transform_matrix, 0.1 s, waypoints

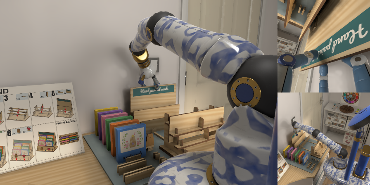R 749 -231 212, 26 -53 -81, 97 14 21, 25, tips 0 -20 146, 18 11 146, -18 10 147. Base. Camera -114 326 382, 86 -47 -19, -48 -88 -1
matrix: -0.005 0.966 0.258 0.749 0.839 0.144 -0.525 -0.231 -0.545 0.213 -0.811 0.212; gripper: 0.025; thumb: 0.000 -0.020 0.146; index: 0.018 0.011 0.146; middle: -0.018 0.010 0.147
base: 0.000 0.000 0.000

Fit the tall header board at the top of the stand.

matrix: -0.004 0.967 0.256 0.751 0.839 0.143 -0.526 -0.231 -0.545 0.213 -0.811 0.211; thumb: 0.000 -0.021 0.146
base: 0.000 0.001 -0.001
